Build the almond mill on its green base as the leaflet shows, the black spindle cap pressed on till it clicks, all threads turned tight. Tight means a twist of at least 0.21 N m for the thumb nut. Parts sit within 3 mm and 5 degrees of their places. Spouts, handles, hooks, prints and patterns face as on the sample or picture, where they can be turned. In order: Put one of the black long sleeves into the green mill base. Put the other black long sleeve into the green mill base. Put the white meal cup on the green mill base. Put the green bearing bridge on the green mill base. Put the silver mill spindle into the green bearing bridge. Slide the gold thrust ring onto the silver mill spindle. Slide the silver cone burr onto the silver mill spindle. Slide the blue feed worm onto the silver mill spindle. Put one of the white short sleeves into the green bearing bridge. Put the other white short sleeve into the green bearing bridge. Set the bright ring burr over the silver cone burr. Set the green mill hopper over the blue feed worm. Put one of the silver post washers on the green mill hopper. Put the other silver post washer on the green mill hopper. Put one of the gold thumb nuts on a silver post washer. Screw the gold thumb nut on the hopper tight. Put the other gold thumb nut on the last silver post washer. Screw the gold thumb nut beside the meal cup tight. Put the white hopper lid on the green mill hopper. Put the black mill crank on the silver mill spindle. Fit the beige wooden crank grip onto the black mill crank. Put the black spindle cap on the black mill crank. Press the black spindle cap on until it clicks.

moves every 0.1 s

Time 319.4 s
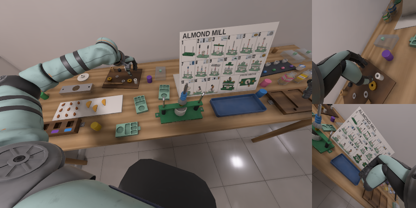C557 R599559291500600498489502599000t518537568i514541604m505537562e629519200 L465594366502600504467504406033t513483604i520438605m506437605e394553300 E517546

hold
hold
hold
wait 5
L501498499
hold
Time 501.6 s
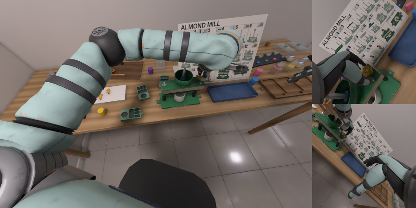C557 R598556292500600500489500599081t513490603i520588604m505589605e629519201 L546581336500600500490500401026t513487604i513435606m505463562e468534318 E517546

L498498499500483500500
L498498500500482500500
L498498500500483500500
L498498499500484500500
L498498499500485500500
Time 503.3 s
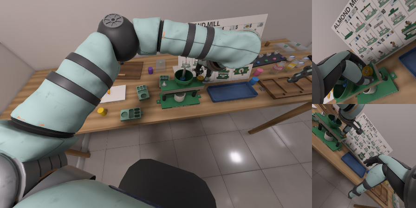C557 R598556292500600500489500599081t513490603i520588604m505589605e629519201 L546581336500600499531499405021t513484605i513438606m505463562e479527312 E517546

Lt500496500i500506500
Lt500496500i500506500
Lt500496500i500506500
Lt500499500i500502500
Lt501487497i502514496m500500499
Lt502475492i504525490m500500497
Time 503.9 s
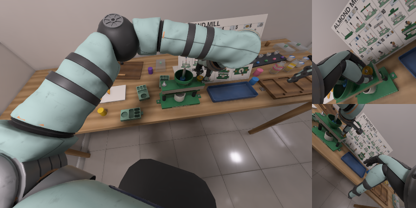C557 R598556292500600500489500599081t513490603i520588604m505589605e629519201 L546581336500600499531499405014t513481605i513445606m505463562e479527312 E517546

Lt503468487i505531484
Li505530485m500500497
Lt504468487i503531484m500500497
Li504530485
Lm500500497
hold
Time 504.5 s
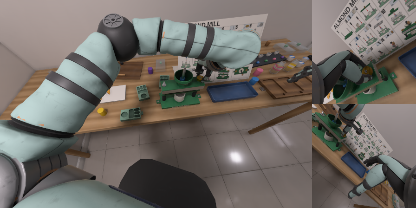C557 R598556292500600500489500599081t513490603i520588604m505589605e629519200 L546581336500600499531499405012t512480604i513446605m505463557e479527312 E517546

hold
Lm500500498
L499498499500511500500
L499498499500527500500
L498498499500525499500t505468487m500499498
L499498499501511499500
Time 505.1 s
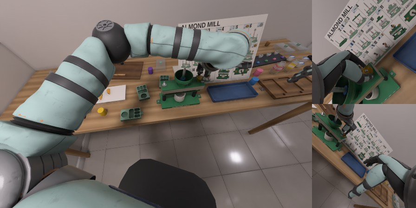C557 R598556292500600500489500599081t513490603i520588604m505589605e629519201 L546581336500600499504499400012t517479604i513446605m505463554e472531316 E517546

Lt499469487
hold
hold
hold
Lt497469487
L500498499500503500500
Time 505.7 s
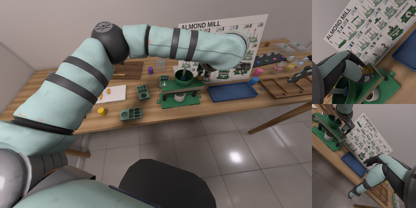C557 R598556292500600500489500599081t513490603i520588604m505589605e629519201 L546581336500600500502500400012t517479604i513446605m505462553e472532316 E517546

L500498499500510500500
L499498499500514500500e490512505
L499498499500509500500
hold
Lt494469487i506531484
hold
